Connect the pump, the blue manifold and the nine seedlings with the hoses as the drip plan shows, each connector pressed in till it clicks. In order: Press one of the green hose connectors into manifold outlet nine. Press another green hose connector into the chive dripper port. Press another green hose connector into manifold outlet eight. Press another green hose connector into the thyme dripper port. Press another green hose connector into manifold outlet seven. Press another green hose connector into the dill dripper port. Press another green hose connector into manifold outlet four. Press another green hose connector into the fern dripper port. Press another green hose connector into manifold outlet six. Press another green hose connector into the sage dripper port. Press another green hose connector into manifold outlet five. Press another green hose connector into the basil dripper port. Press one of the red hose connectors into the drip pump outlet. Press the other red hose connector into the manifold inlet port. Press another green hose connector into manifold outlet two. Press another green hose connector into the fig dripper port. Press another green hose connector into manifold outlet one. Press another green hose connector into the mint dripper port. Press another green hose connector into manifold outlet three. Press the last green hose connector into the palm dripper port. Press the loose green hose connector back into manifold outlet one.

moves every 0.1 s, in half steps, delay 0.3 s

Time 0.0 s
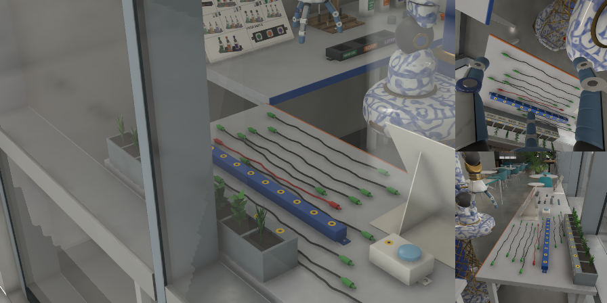C528 R552680768499600500553500415142t500418647i571541647m429541647e633601765

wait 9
R500498500
R500492500t500506500i495497500m505497500
R500486500t500512500i490494500m510494500
R500488500i490494500m510494500
Rt500509499i491495499m509495499
Rt500506500i491495500m509495500
Rt500505500i490495500m510495500
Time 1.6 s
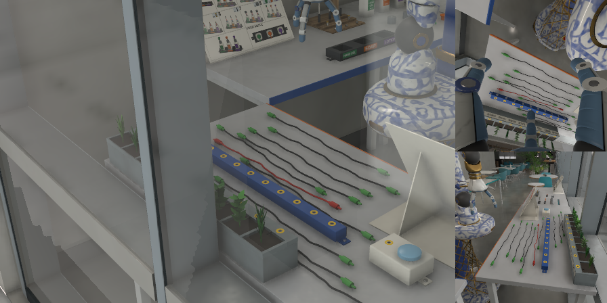C528 R552678768499600500553500415136t500424647i566538647m434538647e633601765

Rt500506500i490494500m510494500
Rt500507500i490494500m510494500
R500490500t500508500i490494500m510494500e500490500
R500474500t500508500i490494500m510494500e500472500
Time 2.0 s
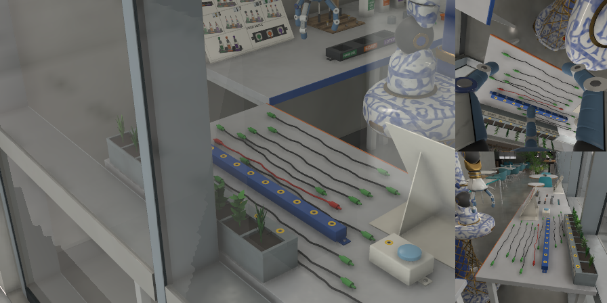C528 R552678768499600500553500415114t500433647i556532647m444532647e633601765

R500458500t500508500i490494496m510494496e500458500
R500450500t500508500i490494492m510494492e500454500
R500450500t500509500i490494488m510494488e500456500
R500458500t500509498i490494489m510494489e500456500
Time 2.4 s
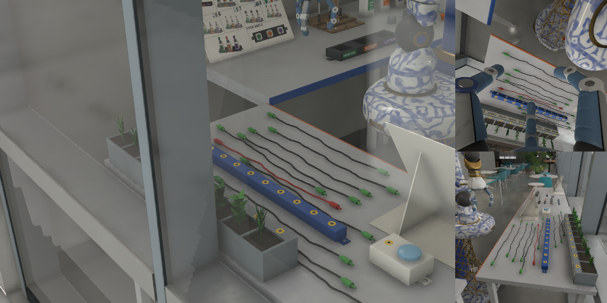C528 R552675768499600500553500415087t500443647i542524647m458524647e633599765

R500476500t500511493i490495493m510495493e498468499
Rt500512489i497498497m503498497
Rt500513488i497498499m503498499
R500498500t500511492i498499500m502499500
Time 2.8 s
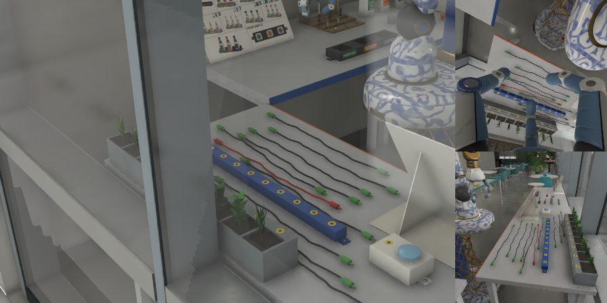C528 R553665768499600500553500415059t500454646i529517636m471517636e634590765

Rt500508496
Rt500501502i496498498m504498498
Rt500502501i488493494m512493494
Rt500495501i500499500m500499500
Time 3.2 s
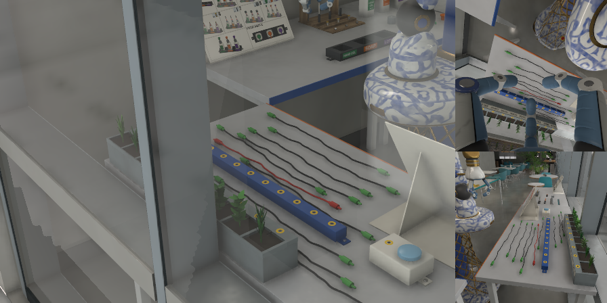C528 R552665768499600500553500415043t500468635i525514633m475514633e633588765

Rt500503498i502501502m498501502
R500500500500514500500
R500500500500546500500i503502501m497502501
R500500500500556500500
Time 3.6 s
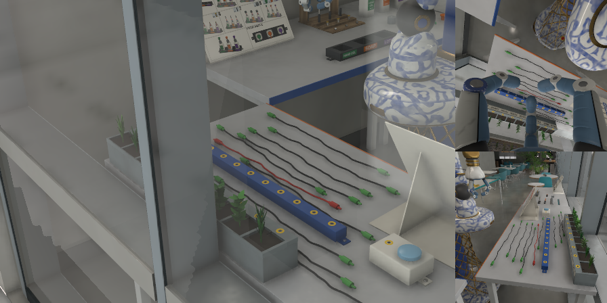C528 R552664768499600500553500415028t500472634i517509630m484509630e633588765

R500500500500536500500
hold
hold
hold
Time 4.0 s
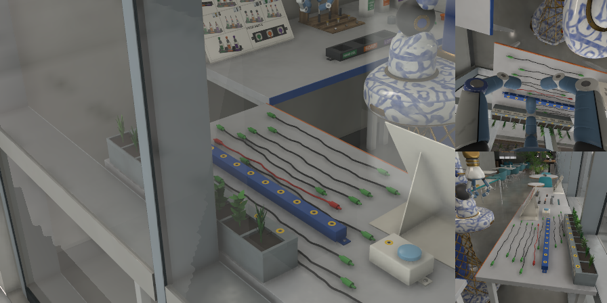C528 R552664768499600500531500405035t500474633i522513633m478513633e633588764

B505500502
B514499505
B525499508
B534499510
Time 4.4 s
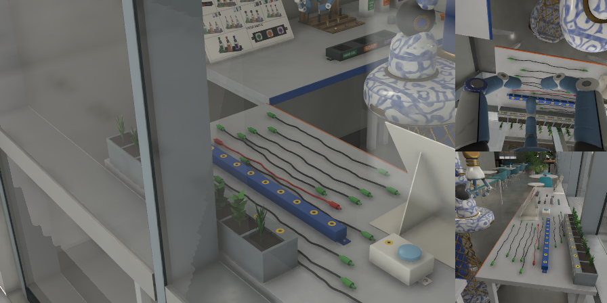C528 R552664768499600500526500403035t500474633i522513632m478513632e633588764

B539499512
B540499513
B537499512
B531499510
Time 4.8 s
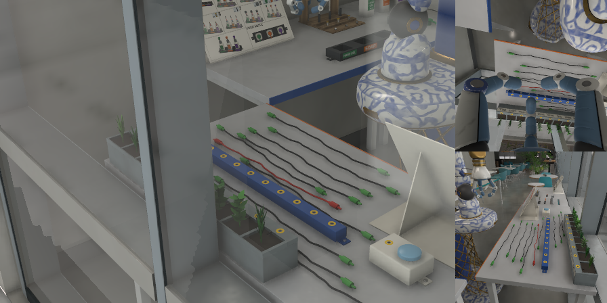C528 R545664762499600500528500404035t500474633i522513632m478513632e626588759

B522499507
B511499504
hold
hold
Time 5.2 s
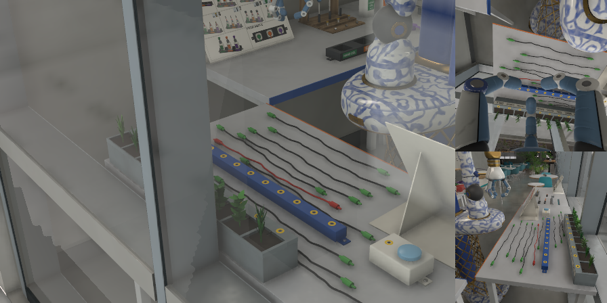C528 R533665752499600500531500405035t500474633i522513632m478513632e613588751

hold
hold
hold
R496484494
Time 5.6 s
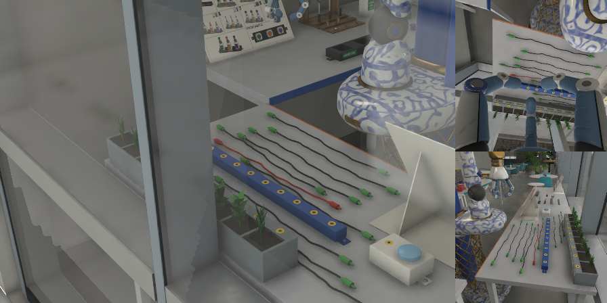C528 R530664749499600500532500405035t500474633i522513632m478513632e611588750

R487476481501506498500
R464498450503522495500
R443532423504540491500
R430564408505550489500
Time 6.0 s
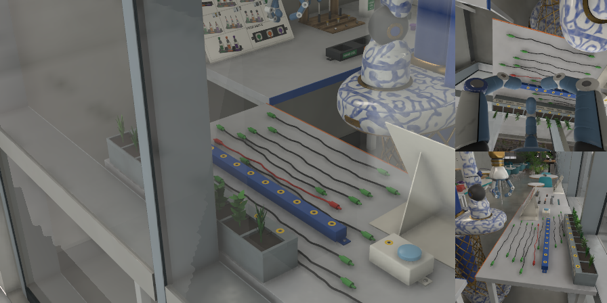C528 R529663749499600500532500405035t500474633i522513632m478513632e610588750

R433580407507552490500
R435590411508552493500
R437596412509548495500
R438600414511546496500
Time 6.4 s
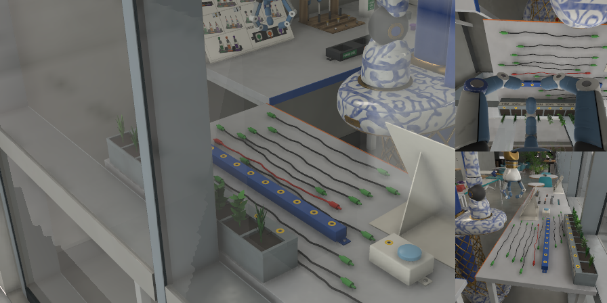C528 R521666737504600502513501401035t500474633i522513632m478513632e595588746

R442600416512544499500
R441602418512542499500
R442604420512542499500
R442608420513542501500
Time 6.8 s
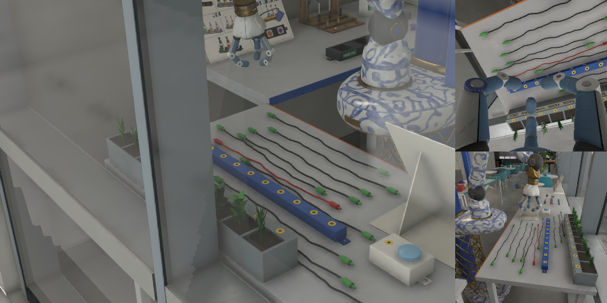C528 R507688717513599506474509404035t500474633i522513632m478513632e571596735

R446610422512542503500
R446610427512544503500
R447612429511542505500
R450614433510534507500
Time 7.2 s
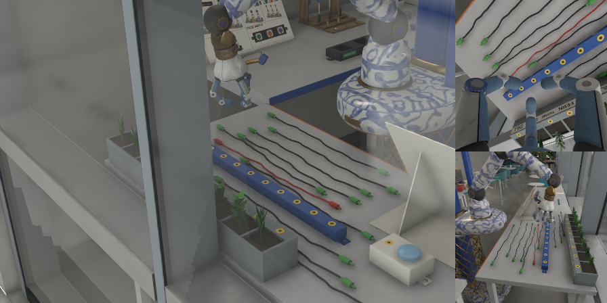C528 R495709700518598511446519418035t500474633i522513632m478513632e551612721

R459608441506526507500
R472586461502516505500
R484558482
R492528494
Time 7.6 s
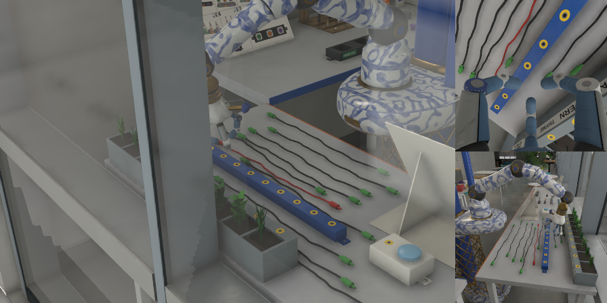C528 R486729687521597514427525436035t500474633i522513632m478513632e538637708

hold
hold
hold
hold
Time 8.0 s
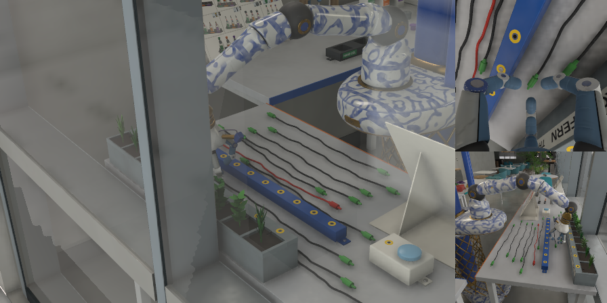C528 R481745680520597514421525444035t500474633i522513632m478513632e535652704

hold
hold
hold
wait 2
R505528489500498500500t500503500i498499500m502499500
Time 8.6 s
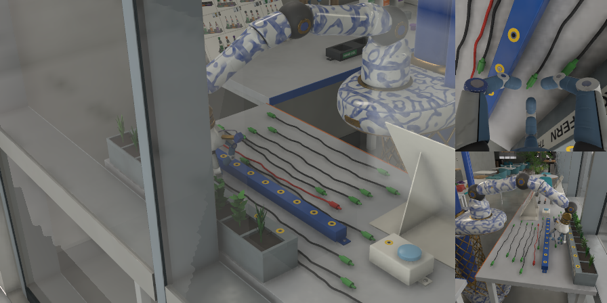C528 R480746679519597514421524444035t500474633i522513632m478513632e535651704

R509554480t500502499i498499499m502499499
R507556481500498500500t500505498i494497497m506497497
R502540492t500503500i497498500m503498500
R500528500t500501499i498499499m502499499
R500522500t500499501i501500502m499500502
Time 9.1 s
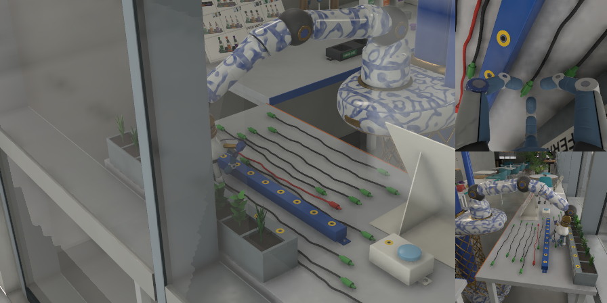C528 R481753677520597514421524443032t500476632i521512632m479512632e534655703

R504518502t500503501i498500502m502500502
hold
R506514505t500504500
R508514506t500504500i498501503m502501503
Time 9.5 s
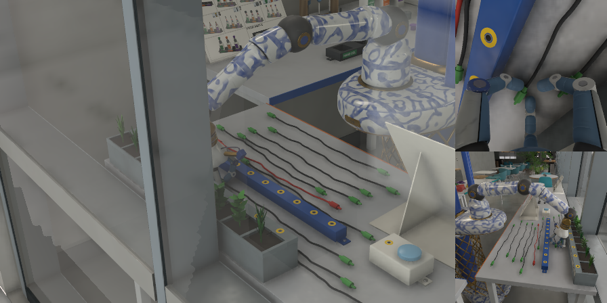C528 R481756676519597513421523443024t500478632i518508629m482508629e534660702

R508512506t500504500
R508512506t500504500i499500503m501500503
R506512505t500499500i499500504m497502504
R506512505
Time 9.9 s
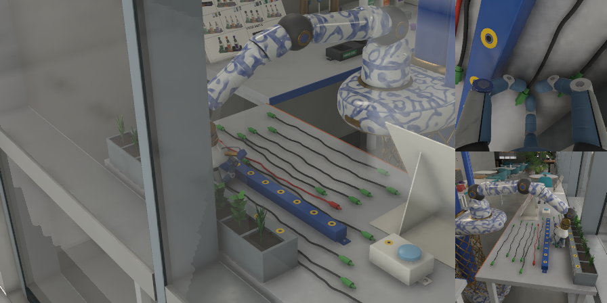C528 R482757676518597513421522443016t500483632i514507629m486507629e534659702

R506512505i499500503
R506512505i499500503
R506512505i499499503
Ri499499503
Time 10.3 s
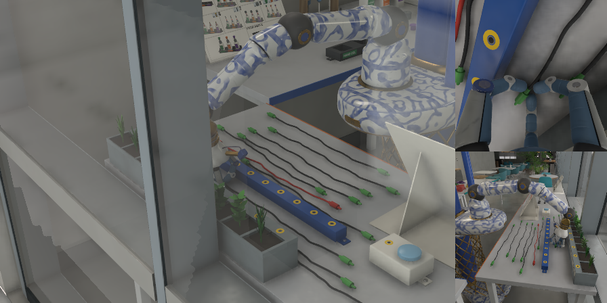C528 R482756677518597513421522442014t500483633i511506630m487508629e534658702

Ri498499502
Ri498499502
Ri498499502
Ri498499502
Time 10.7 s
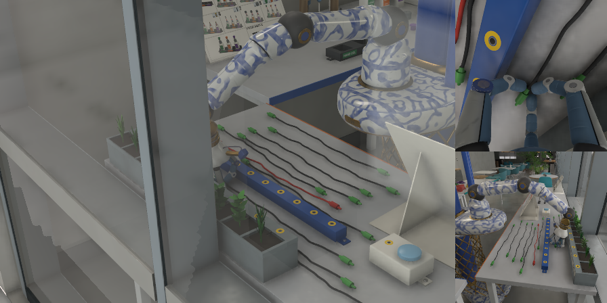C528 R482756677518597513421522442012t500483633i508504630m487509629e534657702

Ri498499502
Ri498499502
Ri498499502
Ri497499502
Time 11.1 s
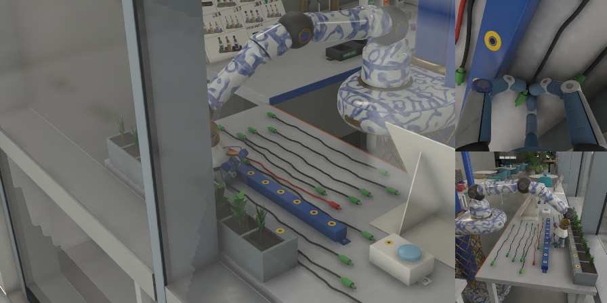C528 R482757677518597513421523443009t500483633i505502630m487509629e534657702

Ri497499502
Rt500503499i499500500m499500502
Rt500508496i495498496m504497499
Rt500511494i491496492m508494496
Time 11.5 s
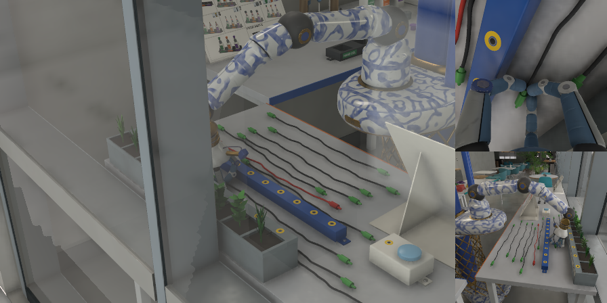C528 R482757677518597513421523443007t500482633i502501631m487509629e534657702

Rt500510494i491495492m508495496
Rt500510495
Rm506496497
Ri490494493
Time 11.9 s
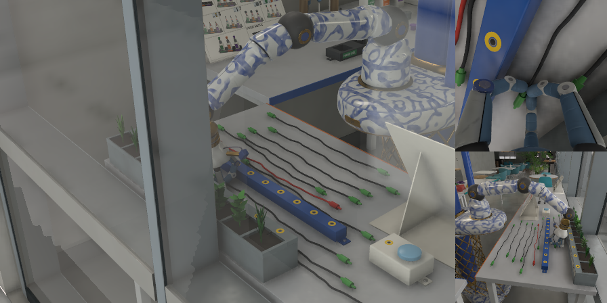C528 R483757677519597514421523443002t500485632i501501629m490506628e534657702

hold
hold
Rm507496496
hold
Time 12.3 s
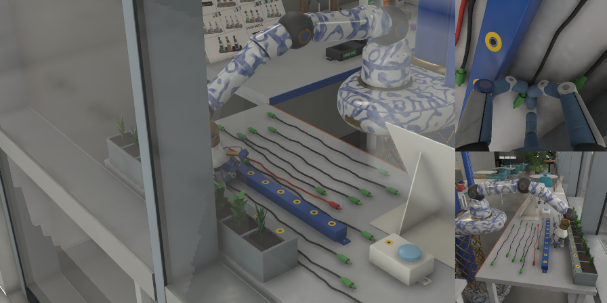C528 R483757677519597514421523443002t500486632i501501630m490506628e534657702

hold
R501506503
R501502503
R501498503
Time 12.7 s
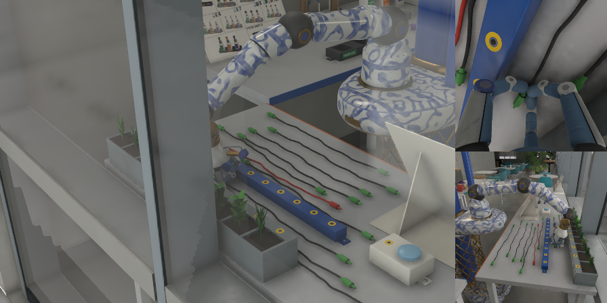C528 R483757677519597514421523443002t500486632i501501630m490506628e534657702

R501492503t500510494
R502482501i489493491m507495495
R500474500t500507496i492494495m504497498
R497466503t500505498i495496497m501498500
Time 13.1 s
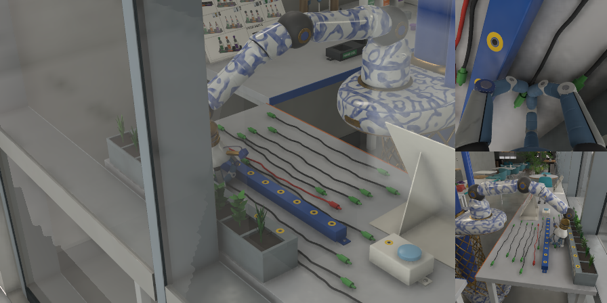C528 R483756677519597514422524443002t500486632i501501631m490507629e534657702

R488458512500504500500t500505497
R466444531497520501500i494496496m502498499
R442432550489538504500t500506496
R434436566472550507500t500507496i494495495m503497498
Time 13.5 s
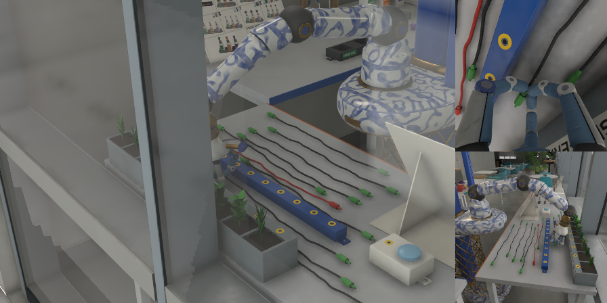C528 R482752678519597514421523443002t500486633i501502632m490507630e535653703

R436446572455554512500t500508495i492494494m505497497
R445456572441552513500t500507496i493495495m504497498
R454464571437548513500
R463472571435546512500t500508495i492494493m505497497
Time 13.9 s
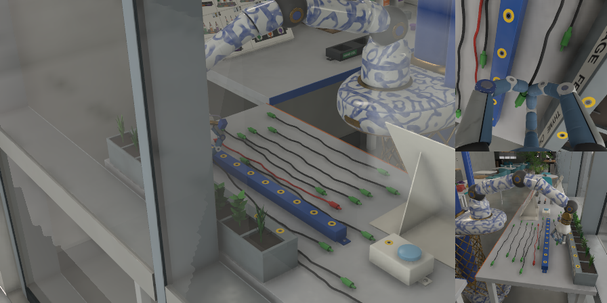C528 R471738688517598496408514464002t500486634i501502632m490506631e532646713

R471478572431544510500t500509494i491493492m506496496
R482484573430542509500t500510493i489492490m508495494e504500654
R491490571428540509500t500511493m509494494e509522656
R502498567426534512500t500512492i487491488m510494493
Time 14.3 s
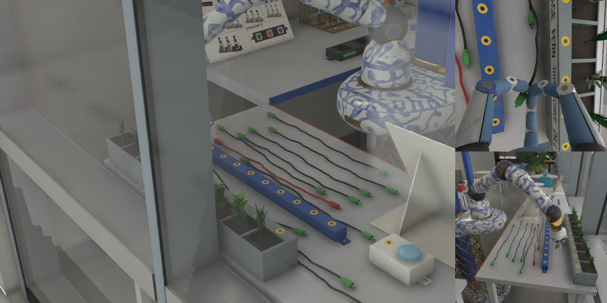C528 R461731701499587451400497496002t500486634i501502633m490506631e530633739

R511502567424528516500
R517510567427522526500
R521518565435518532500
R519528549459512527500m510494492
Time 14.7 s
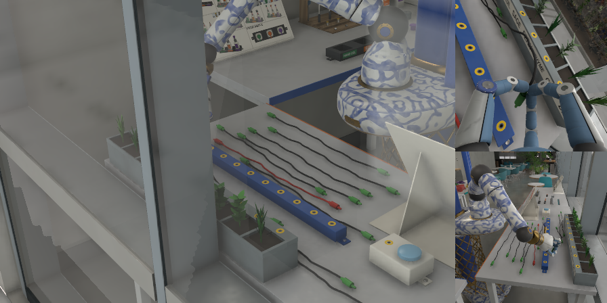C528 R459728714479558421403495522001t500487634i501502633m490506631e532637771

R515532529482506516500
R508522510t500510493i489492490m508495494
R503510503497500501500t500507496i492494494m505497497
Rt500506496i494495495m504498498
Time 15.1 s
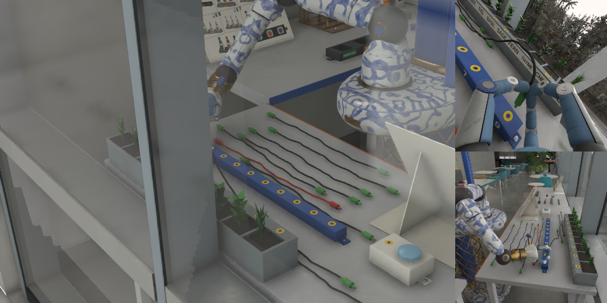C528 R462731727461515409408489538001t500488633i500502633m490506631e537658796

hold
Rm504497497
hold
hold
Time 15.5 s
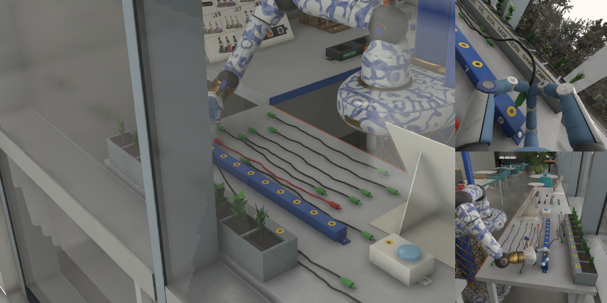C528 R463733728460513409408489538002t500487634i500502633m490507632e538662798

hold
hold
R500500504500502491500
R498502508499504482500
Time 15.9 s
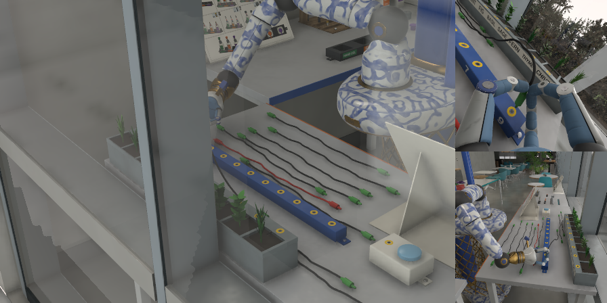C528 R463733728460513409408489538002t500487634i500502633m490507632e538662798

R498504508499504478500
R499506506501504478500
R497508503501502487500
R496510498
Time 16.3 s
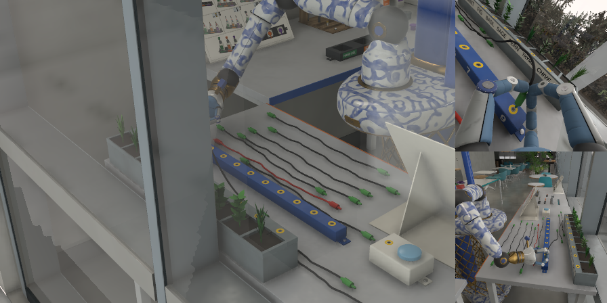C528 R463734729460516410408496540002t500487634i500502633m490507632e538660798

R495512496
R494512495
R495512496
R497510497
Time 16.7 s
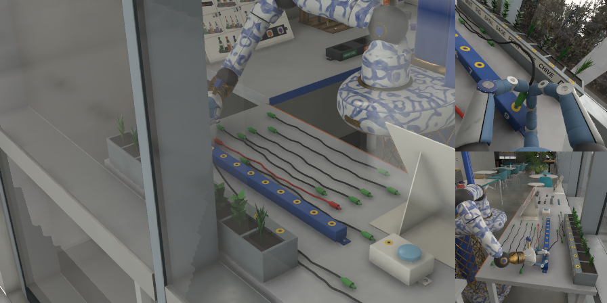C528 R462735729460520410409503541002t500487634i500502633m490507632e537659796

R499506502
R502504505t500508495i492494493m505496496
R506504511i491493492m507495495
R509504515501500498500t500509493i490492490m508495494
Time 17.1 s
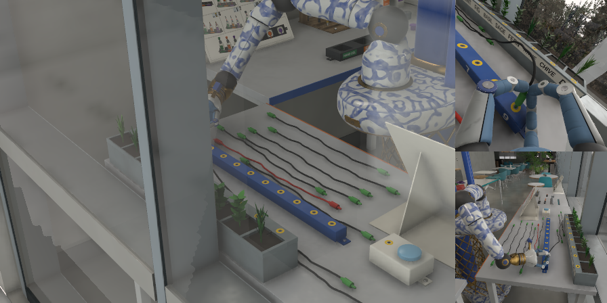C528 R461737728460519410409503541002t500487634i500502633m490507632e536662795

R508504512t500508495i492493493m506496496
R505504509t500505496i495495495m503498498
hold
hold
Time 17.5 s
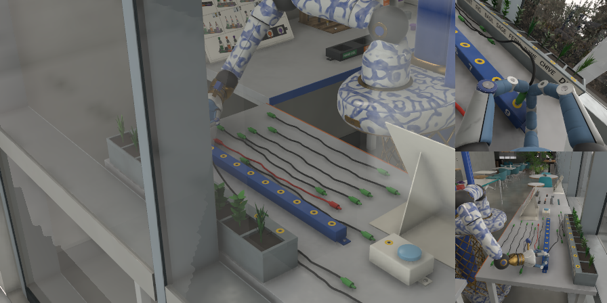C528 R462738730460520410409503541002t500487634i500502633m490506632e537661796

hold
hold
R503504499508496530500
R503504497519490559500
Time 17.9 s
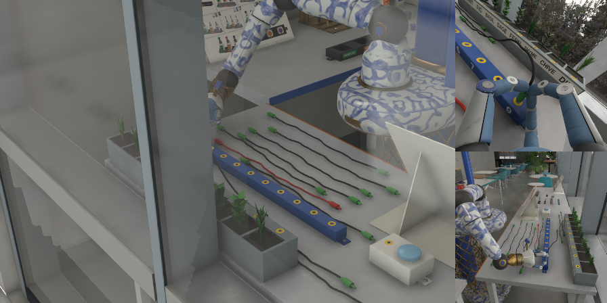C528 R463738731461520410409504541002t500487634i500502633m490507632e537661797

R503504497523488574500
R503504497523488570500t500506496
R503504499514492546500t500507496i494495494m504497497
R500504500507496519500t500506497i495495495m503498498
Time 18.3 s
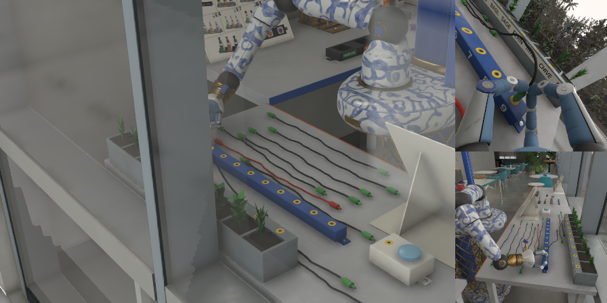C528 R463738731460517410409483538002t500487634i500502633m490507632e538663798

hold
hold
hold
hold
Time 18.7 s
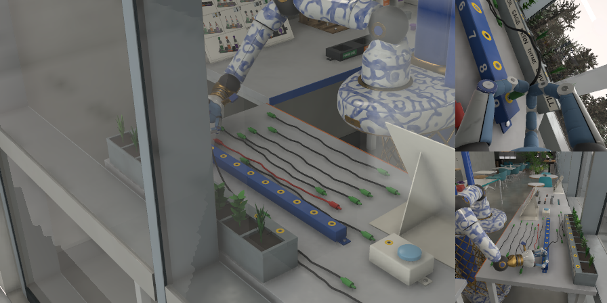C528 R463737730460514409418450529003t500488634i500503633m489507632e539667801

hold
hold
R499502506
R498502510
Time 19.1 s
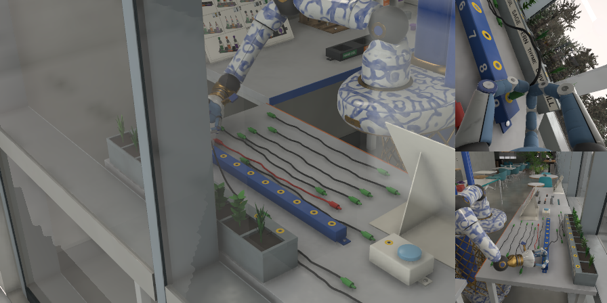C528 R463738730460514409418450529003t500488634i500503633m489507632e539666800

R498506508
R498510504
R499516502
R499520502
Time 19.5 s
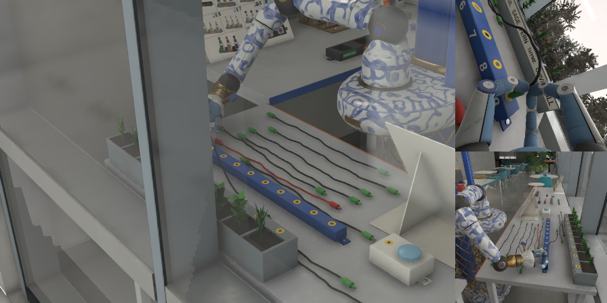C528 R463737731460514409418450529003t500488634i500503633m489507632e539666801

R501522503
R501520503
hold
hold
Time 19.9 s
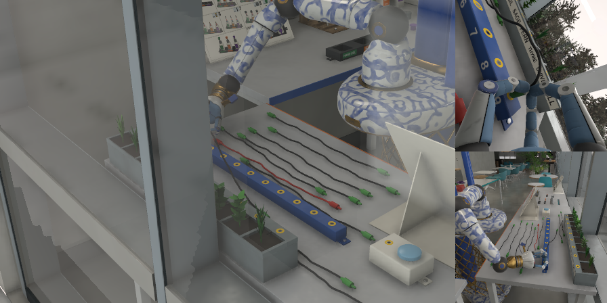C528 R463739731460513409418450529003t500489634i501505634m489507632e539668800

R498510504
hold
hold
R498502504i493493495
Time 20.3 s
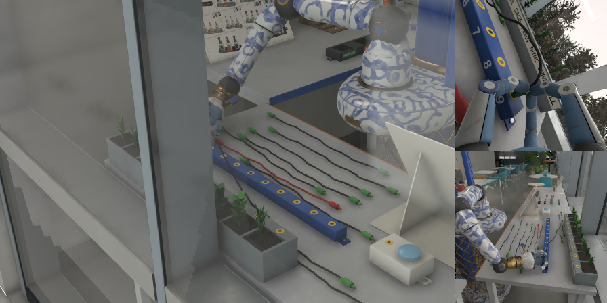C528 R464740731460513409418450529004t500488634i502505634m489507632e539669800

R498494504t500504497i496494496
R499488502t500499498i506500498m499500500
R499488502t500491499i517506499m492505501
Rt500486498i522509499m489507501
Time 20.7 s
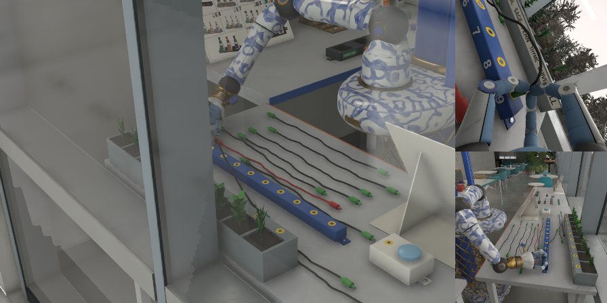C528 R463740731460514409418450529004t500488635i501505634m489506632e539669800

R500496500t500486499i522510500
Rt500493499i510505500
Rt500499500i503501500
hold
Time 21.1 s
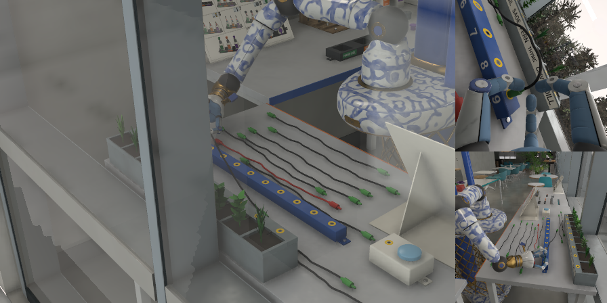C528 R463738732460514409418450529026t500477633i517510632m482511633e539667801

hold
R506496511t500501500
R511490525
R519488544
R525488556
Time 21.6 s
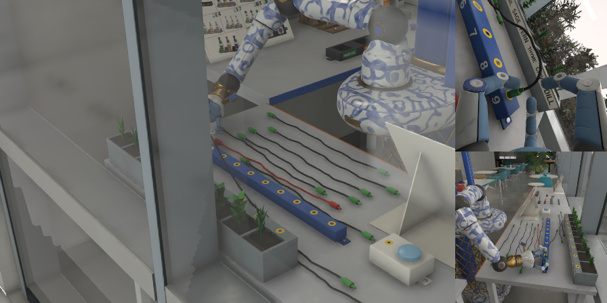C528 R463738731460514409418450529036t500474633i523513632m478513633e539666801

R529486571
R534478569502498501500
R534442531513494506500
R533404482528486511500
